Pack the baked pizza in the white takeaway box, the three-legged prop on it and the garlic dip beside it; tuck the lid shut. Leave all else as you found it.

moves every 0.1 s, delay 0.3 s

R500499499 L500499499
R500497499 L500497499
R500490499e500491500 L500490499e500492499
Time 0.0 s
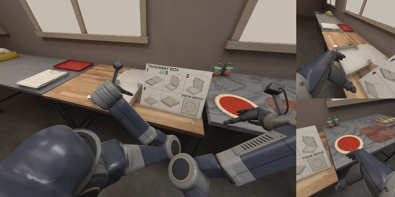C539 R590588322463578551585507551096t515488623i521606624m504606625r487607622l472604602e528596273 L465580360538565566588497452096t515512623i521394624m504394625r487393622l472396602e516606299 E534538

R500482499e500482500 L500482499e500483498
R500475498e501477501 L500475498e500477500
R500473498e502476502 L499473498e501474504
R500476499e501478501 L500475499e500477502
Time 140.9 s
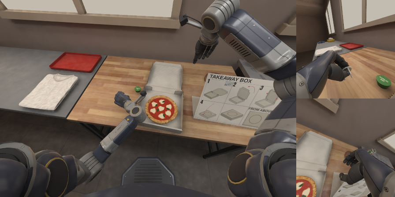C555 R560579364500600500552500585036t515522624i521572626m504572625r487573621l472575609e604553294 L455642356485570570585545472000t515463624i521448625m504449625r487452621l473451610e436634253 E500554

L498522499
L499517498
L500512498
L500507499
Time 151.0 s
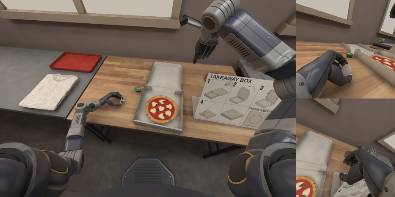C555 R560578364500600500552500585036t515522624i521572626m504572625r487573621l472575609e604553294 L449657355582557503478537410037t515480624i521429625m504426625r487433622l473432609e418629257 E500554

L514476497500500511500
L521474496500500516500
L527474496500499519500
L532477496500499521500
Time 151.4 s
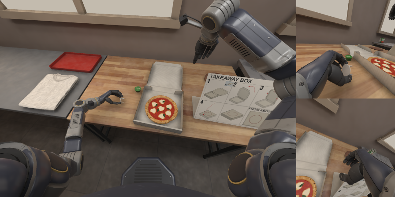C555 R560579364500600500552500585036t515522624i521572626m504572625r487573621l472575609e604553294 L452649355579562503476535410037t515479624i521429625m504426625r487433622l473432609e418629255 E500554

L536481495500499522500
L540486494500499522500
L543491493500499522500e493491526
L544494493499499522500
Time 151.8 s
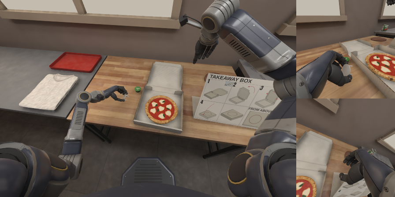C555 R560579364500600500552500585036t515522624i521572626m504572625r487573621l472575609e604553294 L463640353557582504467527409037t515479624i521429625m504426625r487433622l473432609e417629256 E500554

L544494493500499522500
L544495493500499522500
L544496493500499521500
L542499493500499517500
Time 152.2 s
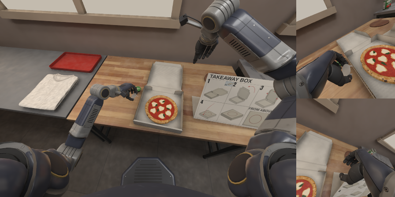C555 R560578364500600500552500585036t515522624i521572626m504572625r487573621l472575609e604553294 L481637351527596504462514409037t515479624i521429625m504426625r487433622l473432609e416624270 E500554

L541502492501499513500e529481538
L540505491501500510500
L538508491500500508500
L537510491500500507500
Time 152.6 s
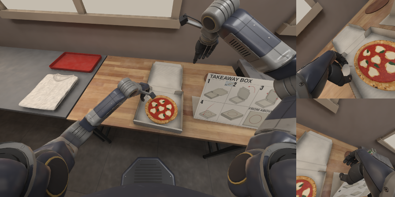C555 R560578364500600500552500585036t515522624i521572626m504572625r487573621l472575609e603553293 L499636348498600504461503408037t515479624i521429625m504426625r487433622l473432609e426615289 E500554

L536510491500500506500
L531512492500500505500
L524515493500500504500
L514518496e513498502
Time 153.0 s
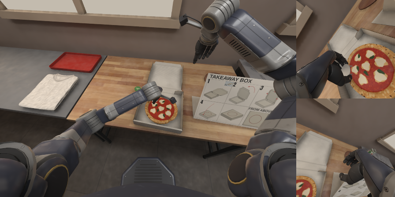C555 R560579364500600500552500585036t515522624i521572626m504572625r487573621l472575609e603553293 L515640344486599504461498408037t515479624i521429625m504426625r487433622l473432609e441611297 E500554

L505518498500500501500
L500514498
L499509498
hold
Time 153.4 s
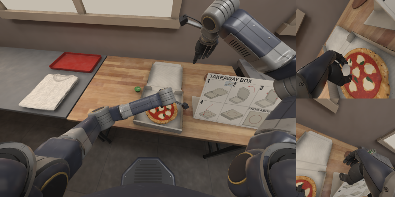C555 R559579364500600500552500585036t515522624i521572626m504572625r487573621l472575609e603553294 L524647342480598504461496408037t515479624i521429625m504426625r487433622l473432609e448610298 E500554

hold
hold
hold
hold
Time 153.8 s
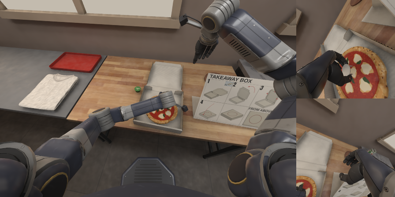C555 R560578364500600500552500585036t515522624i521572626m504572625r487573621l472575609e603553293 L524651342480598504461496408037t515479624i521429625m504426625r487433622l473432609e448611298 E500554

L498499499
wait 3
L499501499501500502500
L500502499502500504500
L501504499502500506500
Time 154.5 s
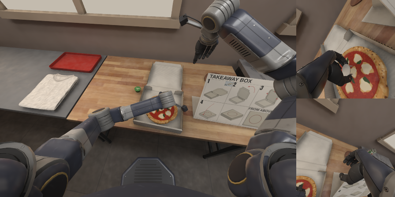C555 R560579364500600500552500585036t515522624i521572626m504572625r487573621l472575609e603553293 L524650342480598504461496408037t515479624i521429625m504426625r487433622l473432609e447611297 E500554

L501506499502500508500
L500506499502500506500
L499505498501501503500
L499504498
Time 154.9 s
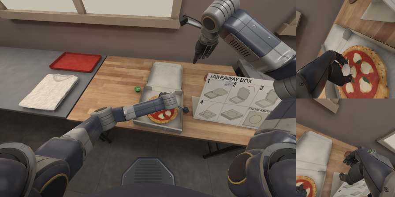C555 R560579364500600500552500585036t515522624i521572626m504572625r487573621l472575609e603553293 L524652342472596507461495408037t515479624i521429625m504426625r487433622l473432609e451610298 E500554

L499502499
hold
hold
Lt499497499i500501500
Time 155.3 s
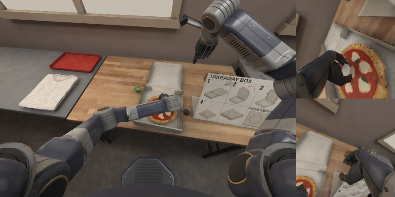C555 R560579364500600500552500585036t515522624i521572626m504572625r487573621l472575609e603553294 L524654342469595508461495408037t515479624i521429625m504426625r487433622l473432609e452610298 E500554

Lt500499500i500501500m500501500
Lt500501500i500499500m500499500r500499500l500499500
Lt500502500i500497500m500498500r500497500l500497500
Lt500503500i500496500m500496500r500496500l500496500
Lt500504500i500495500m500495500r500495500l500495500
